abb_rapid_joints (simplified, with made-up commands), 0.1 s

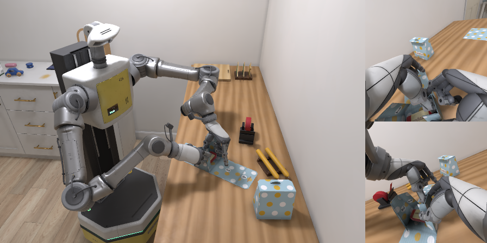R joints 36 42 -38 126 33 -57 97, 628 -47 906, 9 81 -57, 99 -10 0, 19, tips 14 26 134, 17 76 136, 7 47 77, -11 44 69. L joints 79 36 -71 105 50 -69 91, 683 -63 912, -3 -30 -95, -100 10 0, 68, tips 9 6 134, 16 -108 135, 7 -47 80, -11 -43 71. Torso joints 592. Base. Camera 994 -846 1643, -42 72 -55, 87 50 -1
T_ROB_R: MoveAbsJ [35.7,41.9,-37.8,125.6,33.1,-57.0,96.7], v10, fine, tool0;
T_ROB_R: g_MoveTo 19.4;
T_ROB_R: Set_thumb [14.4,25.6,134.5];
T_ROB_R: Set_index [16.8,75.9,135.6];
T_ROB_R: Set_middle [6.9,46.7,77.3];
T_ROB_R: Set_ring [-10.6,43.8,69.1];
T_ROB_L: MoveAbsJ [78.9,36.2,-71.1,105.2,49.7,-68.9,90.9], v10, fine, tool0;
T_ROB_L: g_MoveTo 67.6;
T_ROB_L: Set_thumb [9.3,6.2,133.9];
T_ROB_L: Set_index [16.1,-108.3,135.5];
T_ROB_L: Set_middle [6.9,-46.8,80.0];
T_ROB_L: Set_ring [-10.8,-43.1,71.3];
Set_torso [592.2];
Set_base [0.0,0.0,0.0];

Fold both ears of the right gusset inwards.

T_ROB_R: g_MoveTo 20.6;
T_ROB_R: Set_thumb [14.5,24.8,134.4];
T_ROB_R: Set_index [16.8,76.9,135.6];
T_ROB_R: Set_middle [6.9,46.8,76.3];
T_ROB_R: Set_ring [-10.6,43.3,68.8];
T_ROB_L: g_MoveTo 67.2;
T_ROB_L: Set_thumb [9.5,6.2,133.9];
T_ROB_L: Set_index [16.2,-108.6,135.0];
T_ROB_L: Set_middle [6.9,-46.8,80.1];
T_ROB_L: Set_ring [-10.8,-43.0,71.3];
